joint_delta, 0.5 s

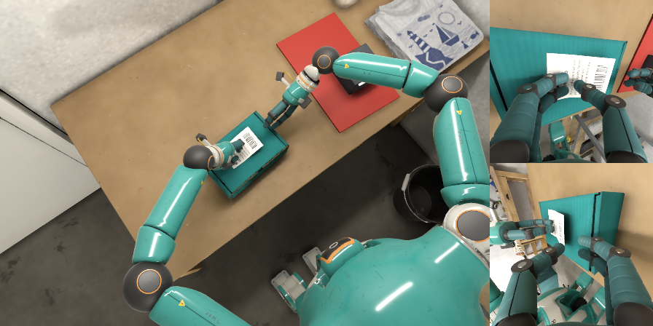R joints 86 60 -74 77 -41 60 -78, 553 -102 128, -7 77 -64, 6 -63 -77, 19, tips 0 -19 145, 12 18 147, -12 17 147. L joints 106 52 -96 88 -64 46 -36, 545 33 100, 7 -47 -88, 9 -87 48, 7, tips 0 12 145, 12 -12 147, -12 -11 146. Torso joints 450. Base. Camera 290 181 1112, 20 -15 -97, -58 -81 0

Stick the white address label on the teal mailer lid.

R616525378629359454675501t500500500i500500500m500500500 L494498495498495498497519t500500500i500488504m500475505 T498 B500500500
